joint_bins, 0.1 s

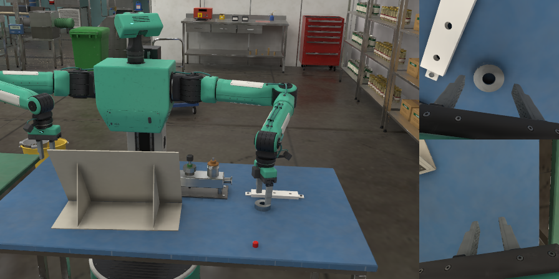R joints 104 65 -105 132 -87 84 -113, 422 -271 971, 0 1 -100, 0 -100 -1, 33. L joints 90 82 -101 98 89 -78 125, 504 560 890, 1 -1 -100, 95 32 0, 80. Torso joints 614. Base. Camera 1963 462 1634, -94 -7 -34, -8 100 2

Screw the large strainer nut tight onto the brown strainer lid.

128 128 128 128 128 128 128 76 126 127 127 127 128 131 128 185 128 128 128 128
